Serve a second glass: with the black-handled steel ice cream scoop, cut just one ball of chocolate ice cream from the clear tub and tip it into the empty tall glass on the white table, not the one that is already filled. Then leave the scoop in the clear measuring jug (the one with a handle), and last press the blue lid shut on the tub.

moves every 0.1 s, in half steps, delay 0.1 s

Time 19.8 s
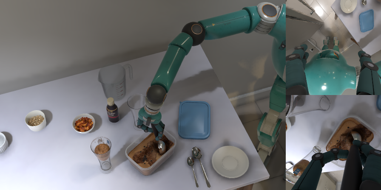C553 R478892499476597495595523481015t500524616i512557645m488556646e529822566 L620806520500600502412500547126t500575645i512426647m488426647e685771490

R502514500502498504500
R504514496502488508500
R506514490502476512500
R508514486504470514500
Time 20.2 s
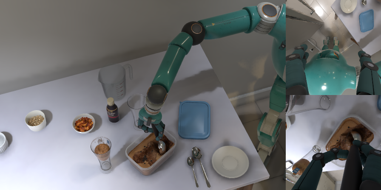C553 R478892499475597494596524484016t500524616i512557645m488556646e529822567 L620806520500600502412500547126t500575645i512426647m488426647e685771490

R508514486504466512500
R508514486506464510500
R508516486506462508500
R508518486506460506500
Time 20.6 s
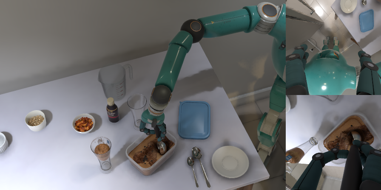C553 R479892495471595488595530507015t500524617i512557645m488556646e528821569 L620806520500600502412500547126t500575645i512426647m488426647e685771490

R508518486508462506500
R510518486508462506500
R510518486508460506500
R508518486506462506500
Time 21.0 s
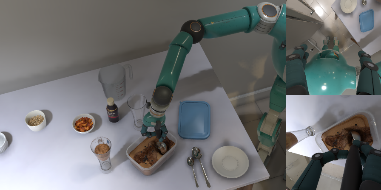C553 R481892491472594482589533533015t500524616i512557645m488555646e528822568 L620806520500600502412500547126t500575645i512426647m488426647e685771490

R506518486506462506500
R508518490506462506500
R510518490506460506500e500504500
R512518494506460506500e500498502
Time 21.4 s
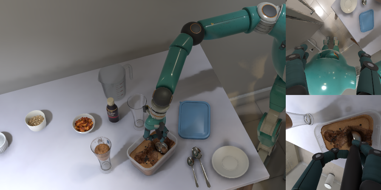C553 R483892487476594478576533556015t500524617i512555646m488556646e528824567 L621806520500600502412500547126t500575645i512426647m488426647e685771490

R514516496506462506500e498502506
R516516498506462506500e496506506
R516516500506462506500
R516516500504462506500
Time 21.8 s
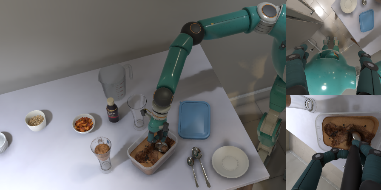C553 R486893485480594474556533576014t500524617i512555646m488556646e528823567 L620806520500600502412500547126t500575645i512426647m488426647e685771490

R516516498504462506500
R514516498506462506500
R514516496506462504500
R514516496504462504500
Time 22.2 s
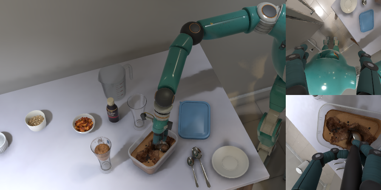C553 R490893484485595472533532589015t500524616i512556646m488556646e528824568 L620806520500600502412500547126t500575645i512426647m488426647e685771490

R516514496504460506500
R516514496504462506500
R512514496502468504500
R506514498500480502500
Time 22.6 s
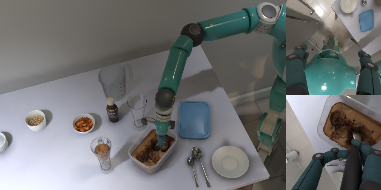C553 R493894482490595471510530595015t500524616i512556646m488556646e528825567 L620806520500600502412500547126t500575645i512426647m488426647e685771490

hold
hold
hold
hold
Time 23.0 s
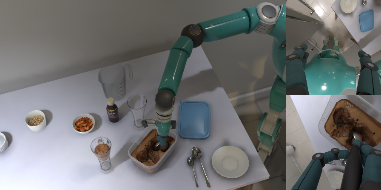C553 R495894481492595471499529596015t500525616i512557645m488557646e528826567 L620806520500600502412500547126t500575645i512426647m488426647e685771490

R492512504498512500500
R484512506496526500500
R480512508494534498500
R480512506494536498500
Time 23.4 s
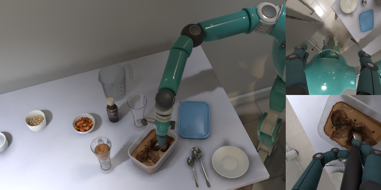C553 R493894482489595471511530595015t500525616i512556646m488557646e528826567 L620806520500600502412500547126t500575645i512426647m488426647e685771490

R480512506494536498500
R482512506494536498500
R482512508492538498500
R484512510490538500500
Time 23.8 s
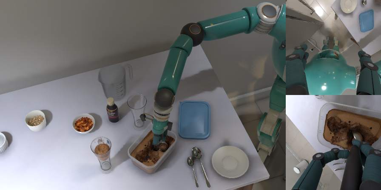C553 R489894483483595472536532588015t500525616i512556645m488558646e528825567 L620806520500600502412500547126t500575645i512426647m488426647e685771490

R486510512490536500500e496486518
R486510512490536502500e496488518
R486512512488538502500e494494518
R488510514488536502500
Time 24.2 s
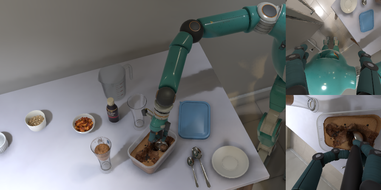C553 R486893486475593473557537573015t500526616i512557645m488559646e528823570 L620806520500600502412500547126t500575645i512426647m488426647e685771490

R494510516484530508500
R500506516480524516500
R508506518477514523500
R516504518473506529500
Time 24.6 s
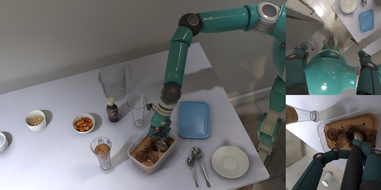C553 R485892489465589470567546559015t500526615i512557645m488559645e526820576 L621806521500600502412500547126t500575645i512426647m488426647e685772490

R520506518473502531500
R520506518473500531500
R518508516475500531500
R514506514477500527500
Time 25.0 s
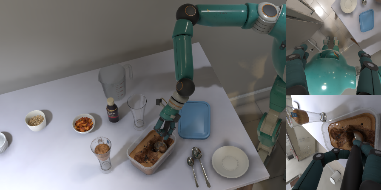C553 R490890493447572455556569546015t500526615i512558645m488559645e525818587 L621806521500600502412499547126t500575645i512426647m488426647e685772490

R508506508484500516500
hold
hold
hold
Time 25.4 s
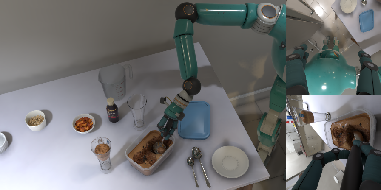C553 R491890494441564450549577541016t500525615i512558645m488559646e524820592 L620806520500600502412500547126t500575645i512426647m488426647e685772490

hold
R500506498498500502500
hold
R500506500
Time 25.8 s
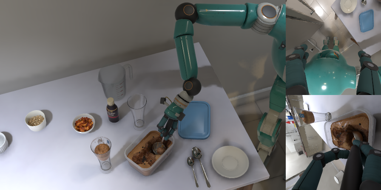C553 R491890494441563450549578540015t500525616i512557646m488558646e524820592 L620806520500600502412500547126t500575645i512426647m488426647e685771490

hold
hold
hold
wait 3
R490508492508500490500
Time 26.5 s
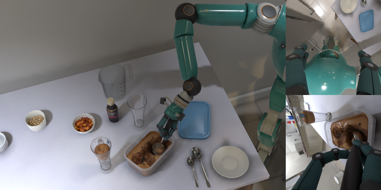C553 R491890494441562449548578540015t500525616i512557646m488558646e524820591 L620806520500600502412500547126t500575645i512426647m488426647e685772490

R478510483518500480500e503484466
R472512479519504474500
R470514481519508470500
R470520483517514470500
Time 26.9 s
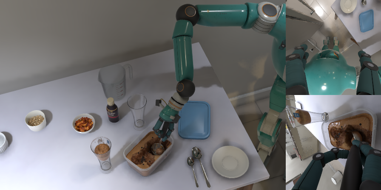C553 R487890491448574457557568546015t500525616i512556646m488557646e525818586 L620806521500600502412499547126t500575645i512426647m488426647e685771490

R470524487513518470500
R476524495507524476500
R482524500502530482500
R486524508496534486500
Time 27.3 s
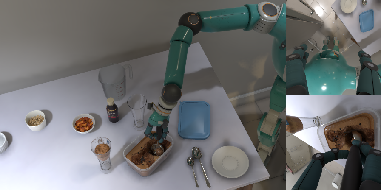C553 R481892489460587470575550543015t500525616i512556646m488557646e527819575 L621806521500600502412500547126t500575645i512426647m488426647e685771490

R490522512494536490500
R490522514494538494500
R490522512494540494500
R488522512494540494500
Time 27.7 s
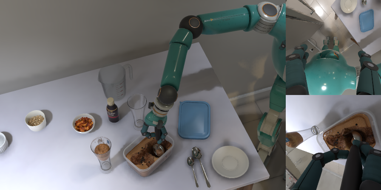C553 R479892492461589477588543522015t500524616i512557646m488557646e527820573 L621806521500600502412500547126t500575645i512426647m488426647e685771490

R488522512494538494500
R490522512494534496500
R490520508496526498500e502502490
R496520498500504504500e502500492
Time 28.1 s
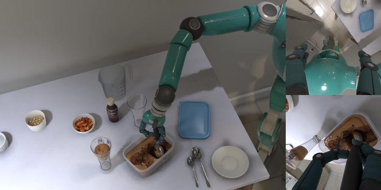C553 R478893495462591483593538496016t500525616i512557645m488558646e527821571 L621806521500600502412499547126t500575645i512426647m488426647e685771490

R502518488506480508500
R506518484508468510500
R508518484510466512500
R510520486510464510500
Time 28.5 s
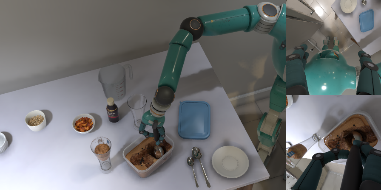C553 R478893493463591480592539506015t500525616i512557645m488558646e527821571 L621806521500600502412499547126t500575645i512426647m488426647e685771490

R510522486510464510500
R510522486510464510500
R510524486512462510500
R510524486512462508500
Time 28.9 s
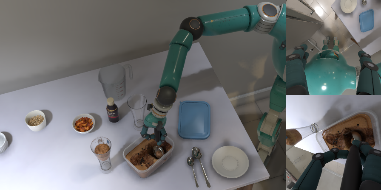C553 R479893489463590475586543527015t500524616i512556646m488556646e527821571 L621806521500600502412499547126t500575645i512426647m488426647e685771490

R508526486510464508500
R508526488510464510500
R508526488510462510500
R506526488510462508500
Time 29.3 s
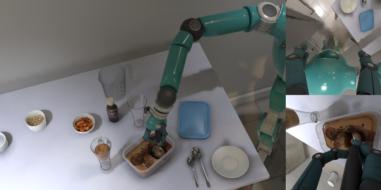C553 R482892485467589470571545554015t500524616i512556646m488556646e527822570 L621806521500600502412499547126t500575645i512426647m488426647e685771490

R506528488510462508500
R504526488510464510500
R504526488510464510500
R502526488508462510500
